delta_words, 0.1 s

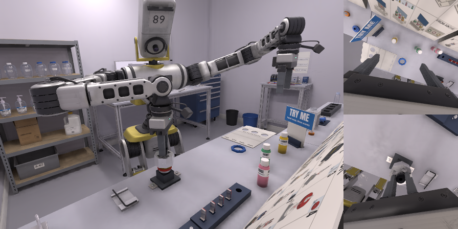R -37 277 542, 0 100 0, -21 0 -98, 23. L 415 114 686, 0 100 0, -66 0 -75, 110. Base. Camera 394, -1 28 96, 100 4 0

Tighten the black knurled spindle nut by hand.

R cw 30 close 23 L right 0 B500500500
